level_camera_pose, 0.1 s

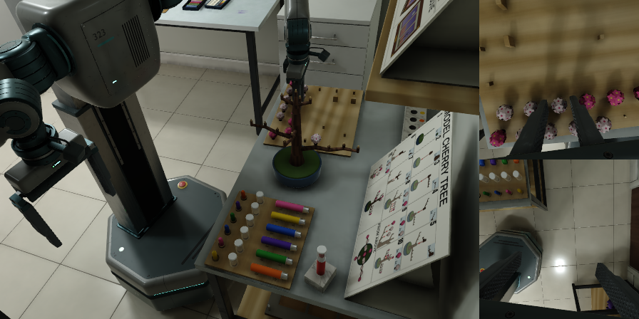R -372 581 464, 0 100 0, -56 0 -83, 128. L 109 832 1081, 1 100 0, -32 1 -95, 38. Camera 868, -8 71 70, 99 11 0
R407645366500600500444500417128 L527708520501600500468501405038

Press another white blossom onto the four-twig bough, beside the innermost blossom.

L527710520501600500468501405000
